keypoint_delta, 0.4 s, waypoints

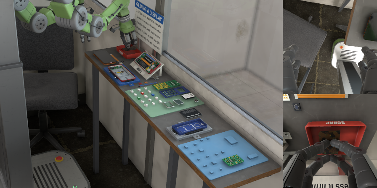R -16 904 2121, 23 97 12, -48 0 88, 0, tips 18 -7 147, 18 9 147, -18 5 146, -18 -5 146. L -294 883 2172, 0 100 0, 57 0 -82, 126, tips 18 74 147, 18 -74 147, -18 -74 147, -18 74 147. Base. Camera 961, 2 49 87, 100 -5 0

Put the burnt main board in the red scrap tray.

R501508503500500499501500500t500509496i500486494m500489495r500511495 L500500500500500499502500500 B500500500
